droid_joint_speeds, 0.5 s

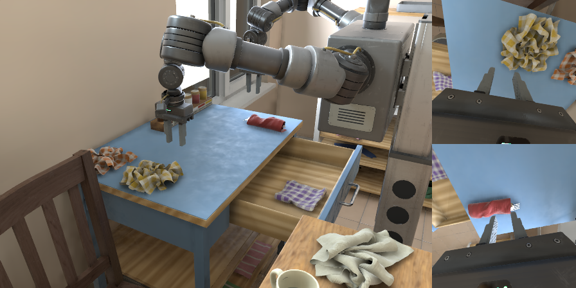R joints 116 25 -119 109 -67 17 81, 508 -200 921, 0 0 -100, 100 0 0, 30. L joints 111 40 -117 101 -74 13 60, 531 320 896, 0 0 -100, 100 0 0, 40. Torso joints 653. Base. Camera -115 1179 1385, 46 -78 -43, -87 -50 -1

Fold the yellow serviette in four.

[0.00, 0.00, 0.00, -0.01, 0.00, 0.00, 0.00, 0.73, -0.18, -0.05, -0.01, -0.05, 0.10, -0.13, 0.01, 0.61, 0.000, 0.000, 0.000, 0.000]
